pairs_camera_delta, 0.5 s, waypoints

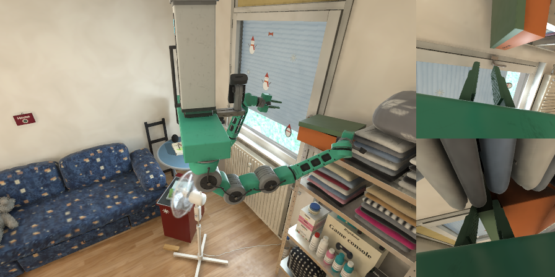R 776 -14 1208, 62 -29 73, -1 93 38, 29. L 463 -215 1411, 97 8 25, -19 87 45, 25. Base. Camera 2196, -2 -87 -49

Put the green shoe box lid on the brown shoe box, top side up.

R: position x=-2 y=-9 z=-8 rotation rx=-0.6 ry=-0.2 rz=+0.5 grip=+25 | L: position x=+0 y=+0 z=+0 rotation rx=+0.0 ry=-0.1 rz=+0.1 | base forward=+0 left=+0 turn_left=+0.0
